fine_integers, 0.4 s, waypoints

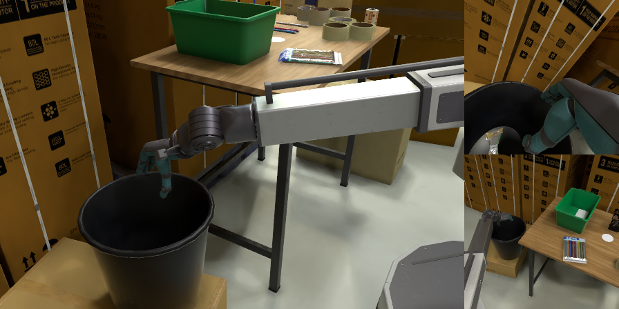R 316 845 595, 7 24 -97, 86 48 18, 80, tips 17 0 122, 21 95 122, 4 95 123, -13 95 120, -28 95 102. Camera -494 847 1123, 84 -20 -50, -23 -97 1
31606,84450,59460,-15338,-26475,-3692,8000,1653,5,12240,2062,9473,12161,435,9537,12281,-1291,9500,11982,-2761,9487,10179

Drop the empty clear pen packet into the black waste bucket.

30768,84024,63932,-15325,-26488,-3670,7958,1671,49,12220,2058,9491,12152,442,9464,12346,-1298,9519,11979,-2755,9505,10171
